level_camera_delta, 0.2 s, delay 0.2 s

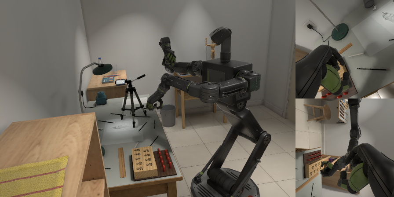R 98 360 1588, -48 71 -52, 70 -4 -71, 9, tips 17 29 106, 18 64 107, 6 44 74, -10 40 66, -22 39 60. L -1 588 1377, 8 99 7, 99 -8 9, 9, tips 18 -30 106, 18 -65 108, 6 -43 75, -10 -40 66, -22 -40 59. Base. Camera 837, -3 34 94, 100 8 0

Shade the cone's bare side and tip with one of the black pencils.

R500500500500500500501t500500500i499500500m500500501r500500501l500500500 L483608522509533504501t500501500i500500500m500500501r500500500l500500500
